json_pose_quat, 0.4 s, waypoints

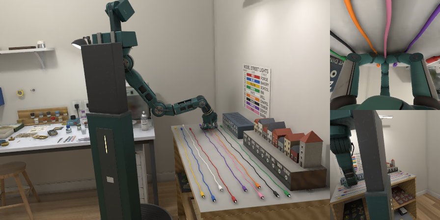R 417 -387 6, 50 30 -81, -10 95 29, 2, tips 0 -9 137, 10 6 136, -6 3 134. Base. Camera -1257 -939 572, 86 45 -24, 45 -89 -7
{"arm": {"position": [0.417, -0.387, 0.006], "rotation": [0.265, -0.009, 0.952, 0.156], "gripper": 0.002, "thumb": [0.000, -0.009, 0.137], "index": [0.010, 0.006, 0.136], "middle": [-0.006, 0.003, 0.134]}, "base": [0.000, 0.000, 0.000]}

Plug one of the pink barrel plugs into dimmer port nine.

{"arm": {"position": [0.414, -0.390, 0.034], "rotation": [0.269, -0.006, 0.951, 0.155], "gripper": 0.000, "thumb": [0.000, -0.001, 0.131], "index": [-0.001, 0.000, 0.129], "middle": [0.001, 0.000, 0.130]}}
